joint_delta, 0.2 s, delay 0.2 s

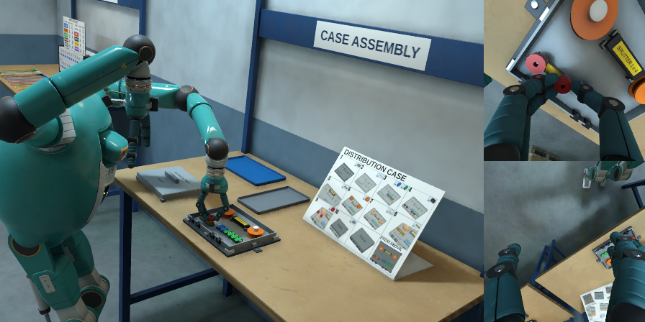R joints 119 110 -70 113 122 -115 -53, 298 -400 382, 1 0 -100, 0 100 0, 126, tips 0 -75 146, 12 74 147, -12 74 147. L joints 105 21 -95 73 -80 71 57, 488 -52 49, 0 0 -100, 97 -24 0, 17, tips 0 17 146, 12 -17 146, -12 -17 147. Torso joints 469. Base. Camera 488 -1497 780, 5 94 -34, 100 -2 9

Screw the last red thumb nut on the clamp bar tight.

R500500500500500500500500i500500500m500500500 L483498527496478519013485t500491497i500505499m500507498
